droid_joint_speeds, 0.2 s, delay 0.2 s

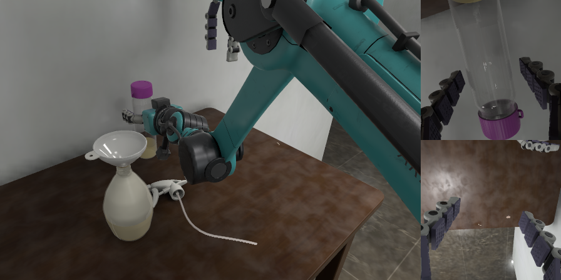R joints -1 47 95 0 90 104, 719 -172 313, 0 0 -100, 97 -23 0, 84. L joints -17 70 146 -25 16 26, 865 -41 139, 95 -16 -26, 17 99 0, 80. Torso joints 163. Camera 182 336 524, 63 -57 -52, -65 -76 3

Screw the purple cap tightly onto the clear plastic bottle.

[0.00, 0.00, 0.00, 0.00, 0.00, 0.00, 0.27, -0.03, -0.23, 0.37, -0.08, 0.01, 0.09, 0.31, 0.000]
